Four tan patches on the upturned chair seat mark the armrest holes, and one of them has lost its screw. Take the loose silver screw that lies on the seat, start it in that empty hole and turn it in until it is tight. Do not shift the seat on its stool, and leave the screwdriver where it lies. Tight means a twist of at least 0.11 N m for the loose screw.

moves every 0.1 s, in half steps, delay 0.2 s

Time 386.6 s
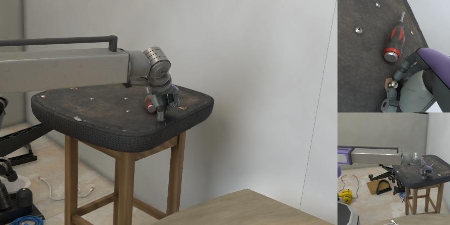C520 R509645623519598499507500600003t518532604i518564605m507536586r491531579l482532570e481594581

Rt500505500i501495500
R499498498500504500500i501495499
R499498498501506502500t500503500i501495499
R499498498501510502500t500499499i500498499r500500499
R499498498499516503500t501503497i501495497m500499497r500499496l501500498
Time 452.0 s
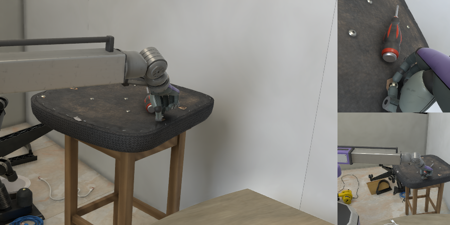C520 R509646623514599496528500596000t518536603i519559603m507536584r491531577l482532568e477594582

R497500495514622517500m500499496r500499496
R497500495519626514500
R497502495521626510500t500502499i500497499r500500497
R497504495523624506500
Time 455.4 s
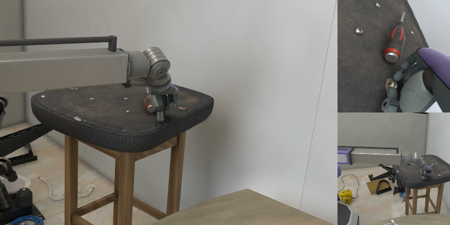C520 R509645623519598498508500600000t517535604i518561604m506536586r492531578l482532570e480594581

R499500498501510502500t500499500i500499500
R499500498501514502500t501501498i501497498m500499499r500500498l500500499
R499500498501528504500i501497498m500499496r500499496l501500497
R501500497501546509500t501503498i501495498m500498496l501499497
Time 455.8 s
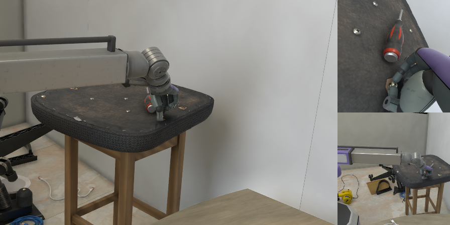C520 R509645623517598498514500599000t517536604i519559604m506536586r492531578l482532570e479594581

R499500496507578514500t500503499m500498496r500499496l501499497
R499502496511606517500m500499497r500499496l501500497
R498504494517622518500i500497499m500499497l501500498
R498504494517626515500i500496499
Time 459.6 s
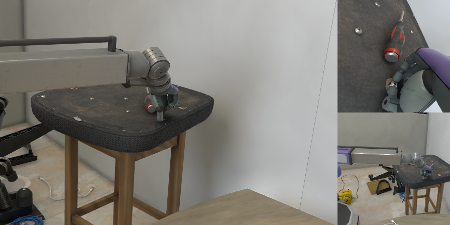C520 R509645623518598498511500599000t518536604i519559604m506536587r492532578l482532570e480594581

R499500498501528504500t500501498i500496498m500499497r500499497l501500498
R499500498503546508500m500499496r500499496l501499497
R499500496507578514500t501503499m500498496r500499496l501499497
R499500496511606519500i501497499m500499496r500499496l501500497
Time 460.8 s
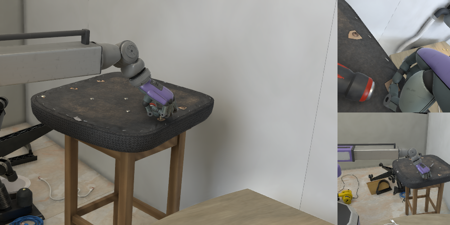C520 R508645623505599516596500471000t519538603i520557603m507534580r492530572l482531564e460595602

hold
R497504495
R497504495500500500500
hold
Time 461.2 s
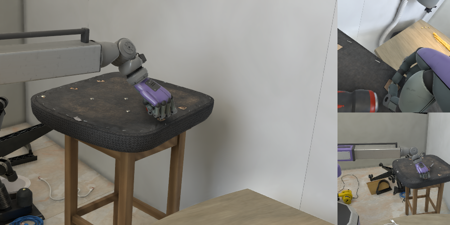C520 R508645623509598517589500455000t519538603i520557603m507534579r492530572l482531564e459595605

hold
R497502495498496501500i500499499
R497498495498492501500t500499500i500499500r500501500l501500500
R497496495497486502500i500501500r500501500l501500500
R498494494497476502500r500499500l499500500
R499494496492450503500t500499500i500501501r500499500l499500500
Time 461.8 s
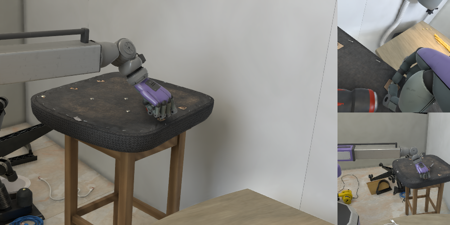C520 R508645623508598516591500460000t519537603i520557603m507534579r492531572l483531564e459595604

R501494497485424503500t500498500i500501500l500500501
R502496499479398502500t500495500i499505501
R501496502479382497500t499496501i499506501m500501504r500501503l501501503
R503496501478374493500i499504501m500501505r499501503l500501504
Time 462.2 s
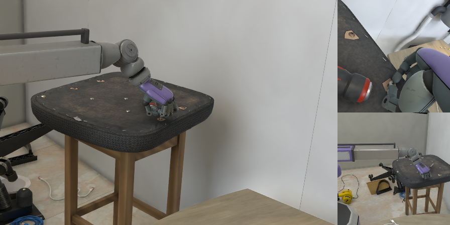C520 R508645622499600509600500504000t519535603i519559604m507534579r492530572l482531565e462594596

R503496501479372487500m500501505r499501503
R503498501483372482500t499500500m500501503r499501503
R501498502488374479500m500501503l500501502
R501500502492392481500
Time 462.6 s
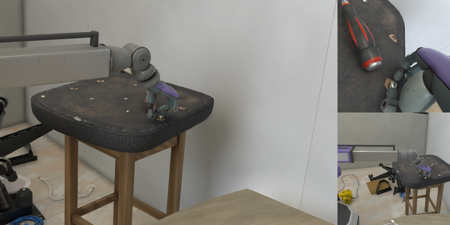C520 R509645622508600494555500584002t518532604i518563605m507536585r491531577l482532568e471593585

R500500500497414485500l501501502
R498500501500450493500
hold
Rl500500501
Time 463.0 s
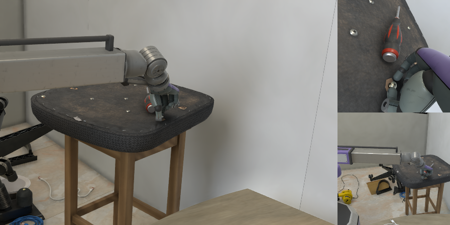C520 R509645623519598498510500600002t518532604i518563605m507536587r491532578l482532570e480594581

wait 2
R499498498t500504500i500497499
R499498498500502500500t500505500i501495499
hold
R499500498500504500500i501496499
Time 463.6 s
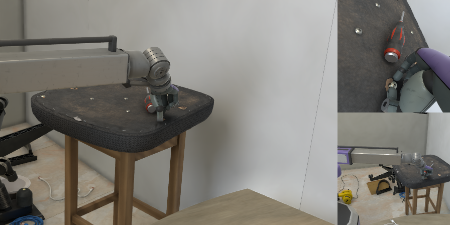C520 R509645623518598499508500600000t518534604i518562604m507536587r491532578l481532570e480594581

R499500498501510502500t500498499i500499499
R499500498499516503500t500501498i500497498m500499498r500499497l501500499
R499500498501528504500m500499496r500499496l501499497
R501500497503546508500t500503499i500496499m500498496l502499496
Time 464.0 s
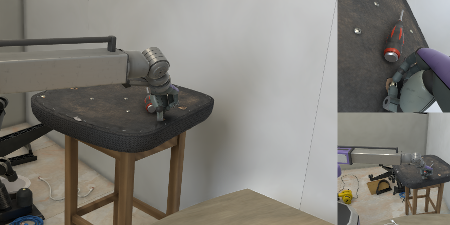C520 R509646623517598497515500599000t518535603i519559603m507536587r491532578l482532570e479594581

R499500496507578514500m500499496r500499496
R499502496509606518500m500499496r500499496l501500498
R498504497515622519500t501503499i501497499
R497504495519626514500i501496499l501500499
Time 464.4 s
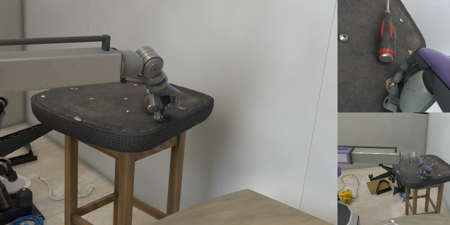C520 R509645623509600495549500587000t517537603i519557603m507534582r491530574l483531566e472594585

R497504495521628510500
R497504495523626506500
R495504496524628501500
R495504496521620496500
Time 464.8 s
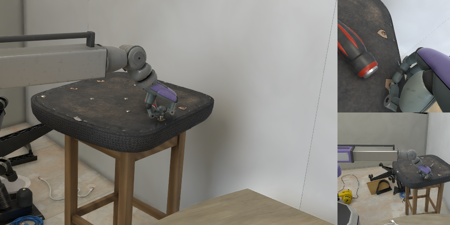C520 R508646623498600506598500521000t518538602i520557603m507534580r491530573l483531564e463594594

R496504498514580496500
R499502498505536497500
hold
hold
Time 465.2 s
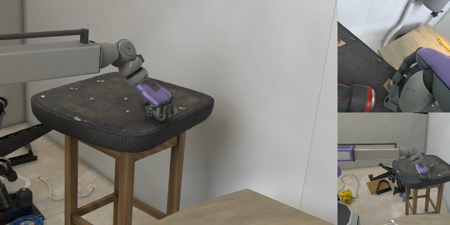C520 R508646623509598518590500456000t518538603i520557603m507534580r491530573l483531564e459596605

R499500498498496501500t500502499i500498499
R499498498498492501500t500501500i500499500l501500500
R499496498498486501500t500499500i500501500r500500499l500500499
R501494497497476502500r500500501l500500501
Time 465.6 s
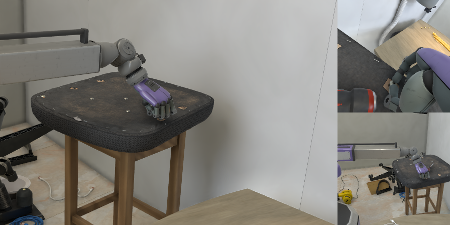C520 R508645623509598517590499457000t518538603i520557603m507534580r491530573l483531564e459596605

R502494499491450504500t500498500i500501500r500500501l500500501
R502492499485422503500t500498500i500501500r500500501l500500501
R502494499481398501500t500496500i500503500r500500499
R502496499479384497500i499505501m500500502r500500501l500500501
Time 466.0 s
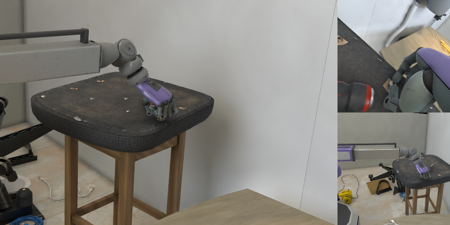C520 R508645623503599514598500479000t518536603i520558603m507534580r491530573l482531565e461594599

R503496501477376491500m500501504r500501502l500501502
R503496501479372487500t500499501m500502505r500501503
R501498502483374482500t500499501i499501501m500502504r500501503l500501502
R500500500488376482500m499501503l500501504
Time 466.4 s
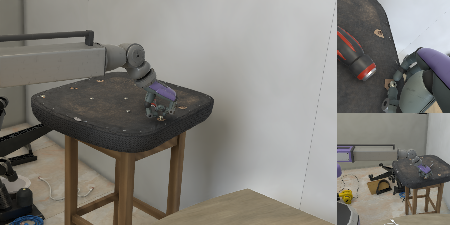C520 R508645622502600497578500562001t518533603i519563604m507535583r491531575l482531566e468593588

R498500501493394483500
R500500500497414485500r500500501l500501503
R500500500499450491500
Rm500501501
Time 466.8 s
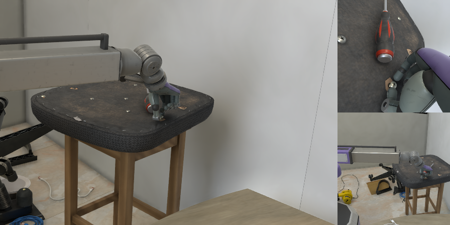C520 R509645623516599496523500597003t518532604i518563605m506536586r491531577l482532569e479594582

hold
hold
Rt500504500i501497499
R497500499501502502500t500505500i501495499
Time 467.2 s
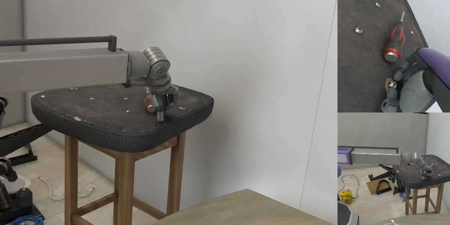C520 R509645623519598498508500600003t518532604i518563605m506536587r491531578l482532570e480594581

R497500499501504502500
R499500498500506500500i500495499
R499500498500508500500t500498500i500499500
R499500498499514503500t500501498i500496498m500499498r500500498l501500499
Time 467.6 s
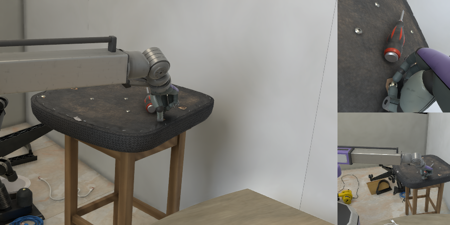C520 R509645623518598498511500599000t518536604i519559604m506537587r491531578l482532570e480594581

R499500498502528506500i501497498m500498496r500499496l501499497
R501500497503546508500t500503498i501495497m500498496
R499500496506578513500i501496498m500498496r500499496l501499497
R499502496509604518500m500499496r500499496l501500498
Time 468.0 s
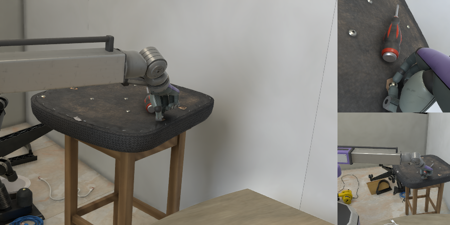C520 R509646623514599496528500596000t517536603i519558603m506535584r492530575l482532568e477594582

R497502495515622519500t500502500l501500498
R497502495520626516500t501502500r500500497
R497504495521628510500i500496499
R497504495522626504500
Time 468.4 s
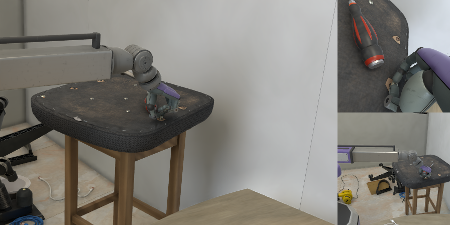C520 R508646623498600503591500541000t517538602i520557602m506534580r492530572l482531565e467594589

R497504495523626499500
R495504496523620494500
R497504495514582496500
R498504497506538498500
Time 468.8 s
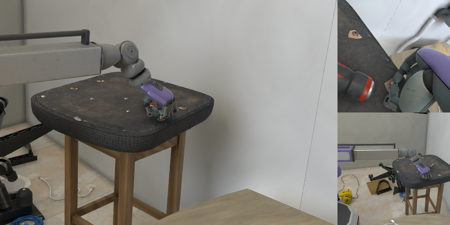C520 R508646623507598517593500463000t518538603i519557603m506534580r492530572l482531564e460595602

hold
hold
hold
R498500497498496501500t499501499i500498499
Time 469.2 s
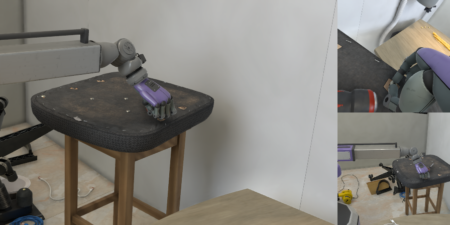C520 R508646623509598518589500455000t519538603i519557603m506534580r492530572l482531564e459596605

R498498497498492501500t500499500i500499500r500500501
R499496496497486502500i500501500r500500501
R501494497497474502500t500499500r500500499
R499492498491448504500t500499500i500502501r500500499
R500492500485422503500t500498500
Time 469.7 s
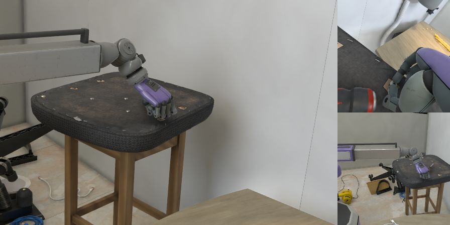C520 R508645623507598516592500461000t519537603i519557603m506534580r492530573l483531565e459595603

R502494499481400501500t500496501i499504501
R503496501479384497500t499496500i499504501m500501503r500500502l500500502
R504498499477374491500i499504501r499501503l500500503
R503498501479372487500t499499500m500501505l500500504
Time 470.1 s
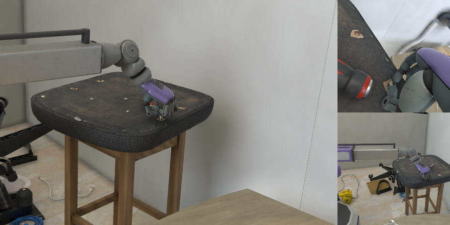C520 R508645622499600507599500514000t519534604i519560604m506534580r492530572l483531565e464593593

R502498499484374484500m500501503r499501503
R500498500488376482500m500501503l500501502
R499500503492392481500m500501502r500500502l500501502
R499500503497416485500l500501502
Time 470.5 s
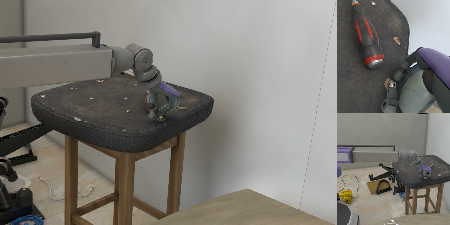C520 R509645622508600494554501584002t518532604i518563605m506535585r491531577l482531568e474593583

R498500501500450493500
hold
hold
R499498498500500500500
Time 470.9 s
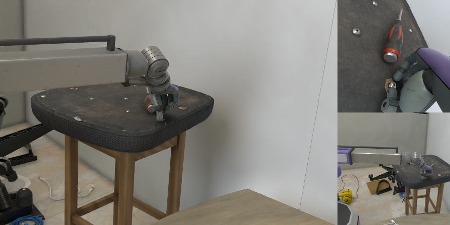C520 R509645623519598498508500600003t518532604i518563605m506536586r491531578l482532570e480594581

hold
Rt500503500i501497499
R497500499t500505500i501495499
R497500499500502500500
R497500499501504502500i500496499
